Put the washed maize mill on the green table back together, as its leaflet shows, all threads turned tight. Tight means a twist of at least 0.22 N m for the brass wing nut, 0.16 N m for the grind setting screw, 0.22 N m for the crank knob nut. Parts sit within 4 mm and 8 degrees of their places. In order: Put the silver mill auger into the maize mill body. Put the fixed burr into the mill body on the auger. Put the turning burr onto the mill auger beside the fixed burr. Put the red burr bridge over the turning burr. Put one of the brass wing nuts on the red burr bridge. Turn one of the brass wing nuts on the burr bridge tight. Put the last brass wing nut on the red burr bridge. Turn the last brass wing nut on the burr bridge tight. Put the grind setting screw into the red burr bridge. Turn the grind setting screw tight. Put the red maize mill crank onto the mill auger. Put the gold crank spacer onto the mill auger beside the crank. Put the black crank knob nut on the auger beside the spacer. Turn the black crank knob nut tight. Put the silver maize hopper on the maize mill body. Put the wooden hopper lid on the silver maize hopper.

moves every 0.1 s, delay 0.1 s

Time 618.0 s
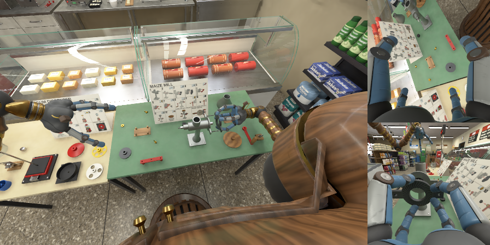C555 R547677385401499483488570570063t500440678i521497676m496522676r440504678e617644297 L398627340555578530540507409195t500610679i610500679m500390679r390500679e342629234

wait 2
R499498497t499525492m519472481
R498498495499499499500
R498498494498499499500
R498498495m520471481
R497498497
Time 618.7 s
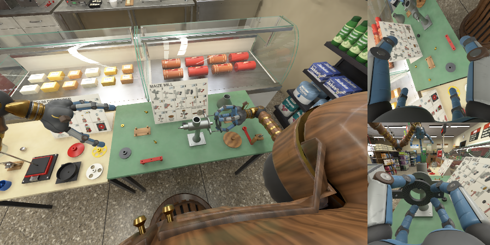C555 R546676383402500482488571569063t500440677i522497676m496523676r440504678e617644297 L398627340555578530540507409195t500610679i610500679m500390679r390500679e342629234

R497498498
R497499498
R497499499t499524493m521471481r536476486
R497498499
hold
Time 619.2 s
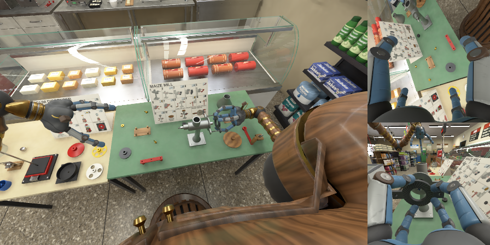C555 R545676383402500482488571569063t500441677i522497676m497523677r440504678e617645296 L398627340555578530540507409195t500610679i610500679m500390679r390500679e342629234

R498498498
hold
R499499498
R499499498
R499500499
